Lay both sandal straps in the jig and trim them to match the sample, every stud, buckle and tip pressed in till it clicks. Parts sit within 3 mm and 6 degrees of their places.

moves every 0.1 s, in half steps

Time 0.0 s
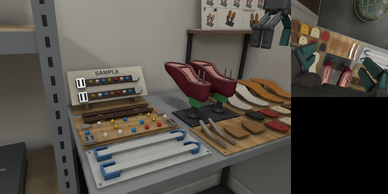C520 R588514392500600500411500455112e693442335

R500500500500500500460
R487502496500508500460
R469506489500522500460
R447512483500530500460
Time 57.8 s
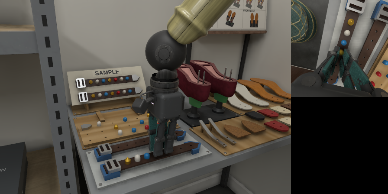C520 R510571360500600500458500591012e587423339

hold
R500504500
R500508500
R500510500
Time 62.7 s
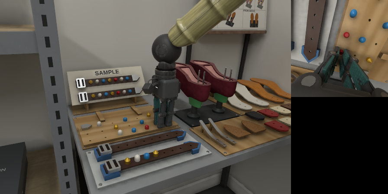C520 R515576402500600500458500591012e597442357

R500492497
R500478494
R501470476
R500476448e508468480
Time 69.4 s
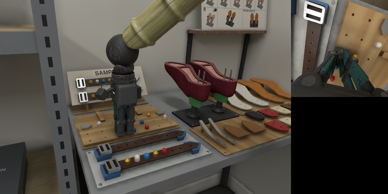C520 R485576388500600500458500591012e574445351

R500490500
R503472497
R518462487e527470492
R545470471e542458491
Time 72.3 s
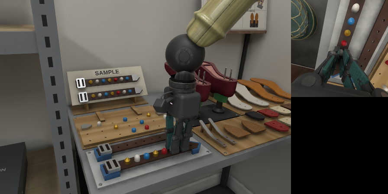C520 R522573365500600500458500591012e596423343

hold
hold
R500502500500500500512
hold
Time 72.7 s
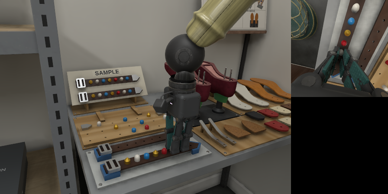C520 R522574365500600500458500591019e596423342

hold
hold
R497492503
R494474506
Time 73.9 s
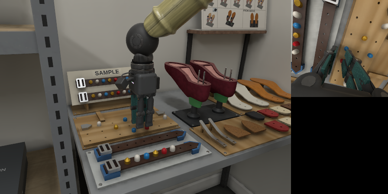C520 R497570391501600499458501591024e586438351

R478536523e473534513
R492530509e486520509
R497520500
R500510497
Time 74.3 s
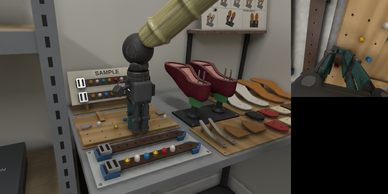C520 R495575393500600500458500591024e582444353

R500504500
hold
hold
hold
R500500497500500500476
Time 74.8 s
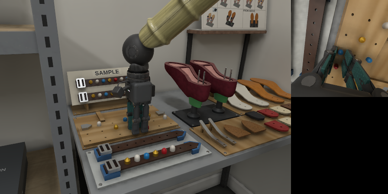C520 R495575393500600500458500591024e582444353

hold
R500500500
hold
R500496500
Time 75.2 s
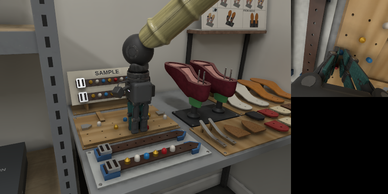C520 R495576393500600500458500591012e582444353

R501482499
R507468496
R526466478
R549474461e544456484
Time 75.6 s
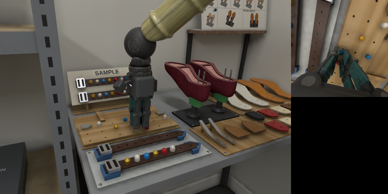C520 R497570391500600500458500591012e584439351

R567486448e552454483
R575496445e551456482
R577500443e548456479
R574500443e543460478
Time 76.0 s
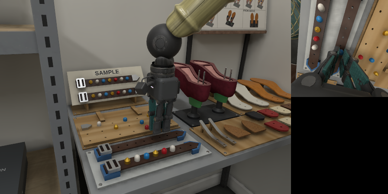C520 R513569379499600501458499591012e595428347

R568500446e538464478
R559502454e531472482
R543508467e518482490
R528514480e507494496
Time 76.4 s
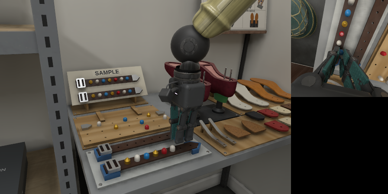C520 R526569369500600500458499591012e602422343

R513514490
R503510497
hold
R500502500
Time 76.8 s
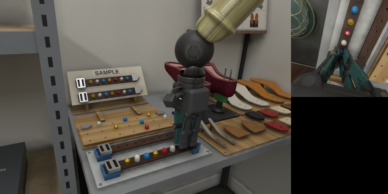C520 R527571368500600500458500591012e602422343

hold
hold
R500504500
R497508500
R497512500
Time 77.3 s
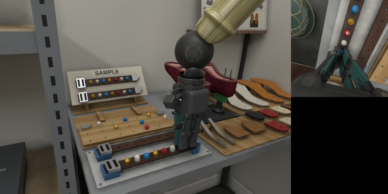C520 R527572368500600500458500591012e601423343

R500512500
R500516500
R500526500
R500528500
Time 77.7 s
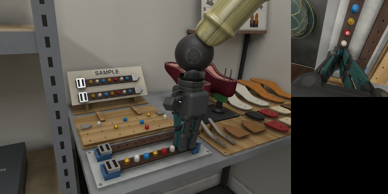C520 R527574368499600500458500591012e600423344

R500524500
R500514500e492506503
R500504500e497502500
R500502500
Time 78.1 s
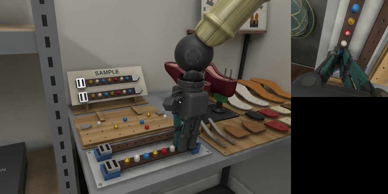C520 R527574368500600500458500591012e601423344

hold
R500502500
hold
R500502500500500500521
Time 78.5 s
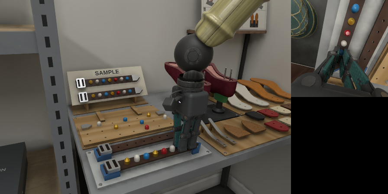C520 R527574368500600500458500591012e601423344

hold
hold
hold
R500498500
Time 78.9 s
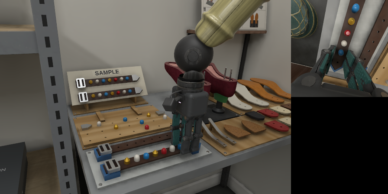C520 R527574368500600500458500591033e600423344

R500482503
R499468513
R494470541e524506509
R487482571e519524527
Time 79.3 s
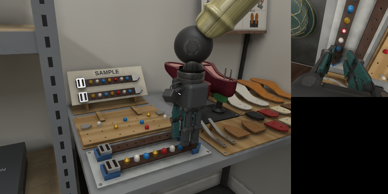C520 R527568372500600500458500591033e604423344

R485494591e511538535
R483498598e505544538
R483500598e501546537
R482500602e495546534
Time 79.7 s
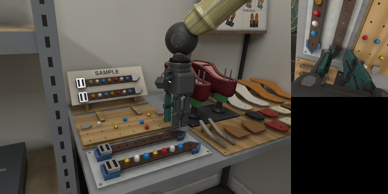C520 R523567392500600499458501591033e605432352

R482502602e491548533
R482500599e489550531
R482500597e485552530
R483506592e479552527
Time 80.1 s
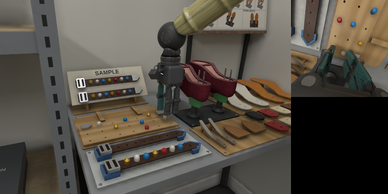C520 R519568414500600499458501591033e603443359

R489522570e479548524
R492536543
R496534518
R497524506
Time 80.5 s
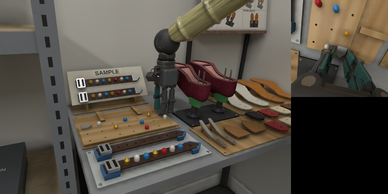C520 R518574425500600499458501591033e599452363

R499512499
R500506500
R500502500
hold
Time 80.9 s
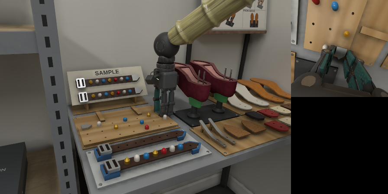C520 R518576425500600500458500591033e599453364

hold
R500500500500500500467
hold
hold
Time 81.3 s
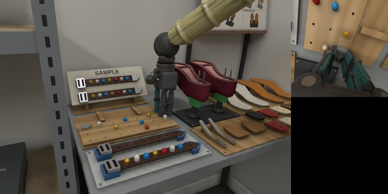C520 R518576425500600500458500591025e599453364

R500500500
R500496500
R500480497
R503464489
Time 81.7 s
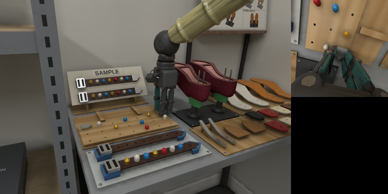C520 R518573425500600500458500591025e599452363

R513464460e524460484
R524476432e532450478
R528488413e532446473
R529496403e526446470
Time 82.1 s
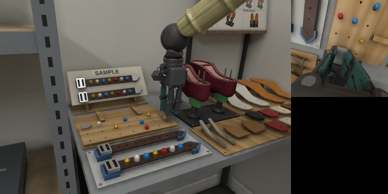C520 R523569410500600501458499591025e605441358

R532500400e522448468
R534500402e521450467
R532500400e518452467
R531498402e514454466
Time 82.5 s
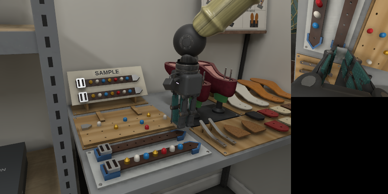C520 R530569388500600501458499591025e609430351

R529500409e508458466
R525502422e502466472
R517508442e498480482
R511514463e494492492
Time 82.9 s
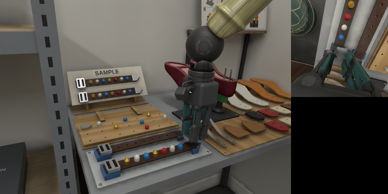C520 R535570373500600500458500591025e610422344

R505514483e493500499
R503510494e496502501
Re499504504
hold
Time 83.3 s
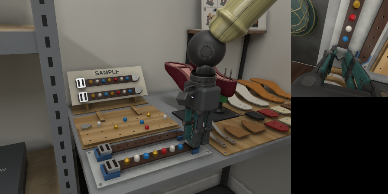C520 R535571371500600500458500591025e609422344

R499500501
hold
hold
R500504500
R500508500
